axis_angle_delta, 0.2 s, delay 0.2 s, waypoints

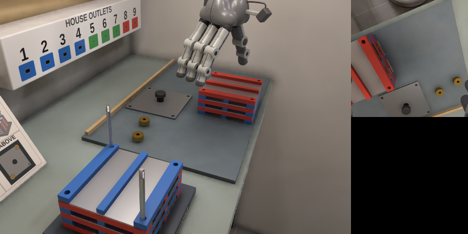R 573 -110 194, 1 4 -100, 19 98 4, 152, tips 0 -102 171, 30 99 173, 0 99 173, -30 99 173. Base. Camera 270 530 462, 47 -72 -51, -82 -57 4

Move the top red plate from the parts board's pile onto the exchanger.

position: 0.1 -9.6 -3.0; rotation: 0.01 0.02 1.00 16.6; thumb: 0.0 -0.1 0.0; index: 0.0 0.0 0.0; middle: 0.0 0.0 0.0; ring: 0.0 0.0 0.0
base: 0.0 0.0 0.0
